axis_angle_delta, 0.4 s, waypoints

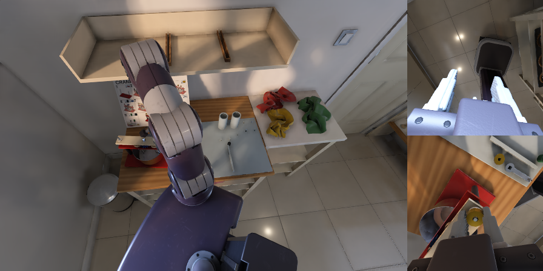R 294 -379 192, -1 0 -100, -93 37 1, 27. L 260 249 293, 0 0 -100, 0 -100 0, 60. Base. Head -67 58. Camera -32 -64 901, 21 -49 -85, -92 -40 0

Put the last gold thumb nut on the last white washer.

right position: 0.0 0.0 -0.1; rotation: -0.04 0.03 -1.00 0.5; gripper: 4.1
left position: 0.0 0.0 0.0
base: 0.0 0.0 0.0
head: 0.1 0.0
